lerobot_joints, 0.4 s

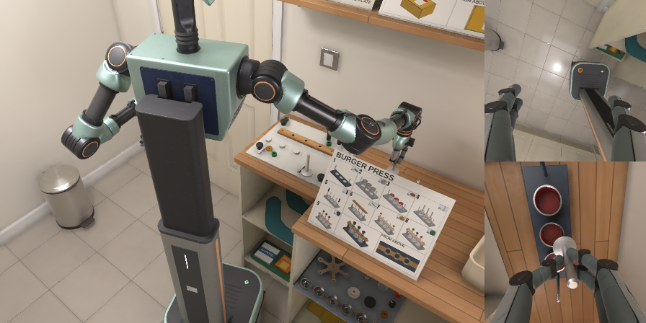R joints 2 60 63 62 -74 -2, 395 -672 134, 8 -3 -100, 93 -37 8, 0, tips 0 -10 145, 12 9 147, -12 7 146. L joints -39 26 138 20 -95 109, 214 282 127, 0 0 -100, 0 -100 0, 126, tips 0 75 145, 12 -74 147, -12 -74 147. Torso joints 931. Base. Camera -922 -513 1203, 70 26 -66, 32 -95 -3
{"right_j1.pos": 2.4, "right_j2.pos": 60.2, "right_j3.pos": 62.8, "right_j4.pos": 62.1, "right_j5.pos": -74.3, "right_j6.pos": -2.3, "right_grip.pos": 0, "right_thumb_x.pos": 0.0, "right_thumb_y.pos": -9.6, "right_thumb_z.pos": 145.1, "right_index_x.pos": 11.5, "right_index_y.pos": 9.4, "right_index_z.pos": 147.1, "right_middle_x.pos": -11.5, "right_middle_y.pos": 6.6, "right_middle_z.pos": 145.9, "left_j1.pos": -39.4, "left_j2.pos": 25.8, "left_j3.pos": 138.4, "left_j4.pos": 19.7, "left_j5.pos": -95.5, "left_j6.pos": 109.0, "left_grip.pos": 100, "left_thumb_x.pos": 0.0, "left_thumb_y.pos": 75.1, "left_thumb_z.pos": 145.4, "left_index_x.pos": 11.5, "left_index_y.pos": -74.1, "left_index_z.pos": 146.5, "left_middle_x.pos": -11.5, "left_middle_y.pos": -74.1, "left_middle_z.pos": 146.5, "t1.pos": 931.0, "forward.pos": 0.0, "left.pos": 0.0, "turn_left.pos": 0.0}

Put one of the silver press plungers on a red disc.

{"right_j1.pos": -5.9, "right_j2.pos": 65.9, "right_j3.pos": 59.6, "right_j4.pos": 72.6, "right_j5.pos": -68.2, "right_j6.pos": -9.1, "right_grip.pos": 0, "right_thumb_x.pos": 0.0, "right_thumb_y.pos": -5.4, "right_thumb_z.pos": 143.4, "right_index_x.pos": 11.5, "right_index_y.pos": 2.7, "right_index_z.pos": 144.3, "right_middle_x.pos": -11.5, "right_middle_y.pos": 6.1, "right_middle_z.pos": 145.6, "left_j1.pos": -39.2, "left_j2.pos": 25.7, "left_j3.pos": 138.3, "left_j4.pos": 19.7, "left_j5.pos": -95.5, "left_j6.pos": 108.9, "left_grip.pos": 100, "left_thumb_x.pos": 0.0, "left_thumb_y.pos": 75.2, "left_thumb_z.pos": 145.4, "left_index_x.pos": 11.5, "left_index_y.pos": -74.1, "left_index_z.pos": 146.5, "left_middle_x.pos": -11.5, "left_middle_y.pos": -74.1, "left_middle_z.pos": 146.5, "t1.pos": 931.0, "forward.pos": -0.1, "left.pos": 0.1, "turn_left.pos": 0.0}
